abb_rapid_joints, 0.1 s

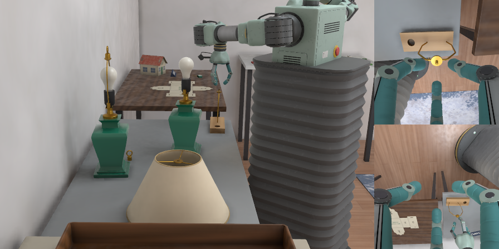R joints 128 84 -93 123 -135 158 61, 290 -429 1172, 0 0 -100, -9 100 0, 56, tips 0 -36 146, 31 18 146, -31 18 146. L joints 83 -5 -91 70 -130 106 15, 504 -108 940, 0 1 -100, 89 -45 0, 41, tips 0 29 147, 24 -14 146, -25 -14 147. Torso joints 413. Base. Camera -739 1732 1421, 59 -75 -30, -79 -62 1
T_ROB_R: MoveAbsJ [128.3,84.3,-93.5,123.5,-134.6,157.5,61.3], vmax, fine, tool0;
T_ROB_R: g_MoveTo 55.6;
T_ROB_R: Set_thumb [0.0,-35.9,146.3];
T_ROB_R: Set_index [31.1,17.9,146.4];
T_ROB_R: Set_middle [-30.8,17.9,146.3];
T_ROB_L: MoveAbsJ [83.3,-5.1,-91.1,69.7,-129.9,105.8,14.6], vmax, fine, tool0;
T_ROB_L: g_MoveTo 41.1;
T_ROB_L: Set_thumb [0.0,28.8,146.7];
T_ROB_L: Set_index [24.4,-14.2,146.4];
T_ROB_L: Set_middle [-24.8,-14.1,146.6];
Set_torso [413.5];
Set_base [0.0,0.0,0.0];

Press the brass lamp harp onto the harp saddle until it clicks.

T_ROB_R: MoveAbsJ [128.3,84.4,-93.5,123.4,-134.7,157.5,61.2], vmax, fine, tool0;
T_ROB_R: Set_thumb [0.0,-36.0,146.3];
T_ROB_R: Set_index [31.2,17.9,146.4];
T_ROB_R: Set_middle [-30.9,18.1,146.2];
T_ROB_L: MoveAbsJ [83.3,-5.2,-91.1,69.7,-129.9,105.8,14.6], vmax, fine, tool0;
T_ROB_L: g_MoveTo 41.6;
T_ROB_L: Set_thumb [0.0,29.4,146.8];
T_ROB_L: Set_index [24.7,-14.4,146.5];
T_ROB_L: Set_middle [-25.1,-14.2,146.7];
